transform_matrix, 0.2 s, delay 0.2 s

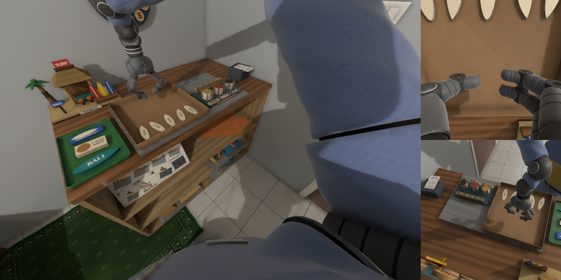R 814 126 90, 1 1 -100, -40 91 0, 31, tips 0 -28 159, 15 25 160, -15 26 160. Base. Camera 133 -20 456, 65 -15 -74, -23 -97 0
matrix: -0.915 -0.404 0.007 0.814 -0.404 0.915 0.005 0.126 -0.009 0.002 -1.000 0.090; gripper: 0.031; thumb: 0.000 -0.028 0.159; index: 0.015 0.025 0.160; middle: -0.015 0.026 0.160
base: 0.000 0.000 0.000

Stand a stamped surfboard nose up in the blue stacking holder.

matrix: -0.914 -0.405 0.006 0.816 -0.405 0.914 0.005 0.128 -0.007 0.002 -1.000 0.088; middle: -0.015 0.025 0.160
base: -0.015 -0.007 0.000
